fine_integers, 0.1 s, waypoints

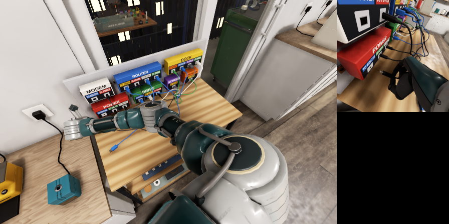R 615 -127 41, 37 -10 -92, -24 -97 1, 0, tips 17 38 105, 19 53 106, 6 45 62, -10 42 56, -22 41 51. Base. Head -46 52. Camera 107 -57 672, 43 -44 -79, -72 -70 0
61524,-12678,4128,30085,-3587,6006,0,1719,3774,10501,1919,5318,10615,640,4542,6234,-1006,4242,5617,-2162,4145,5095,0,0,0,-7998,9003

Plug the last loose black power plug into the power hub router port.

63707,-12873,4102,30055,-4913,5259,0,1955,5103,9710,2176,4187,9859,640,4546,6228,-961,4122,5719,-2122,4145,5094,35,-8,7,-7961,9009
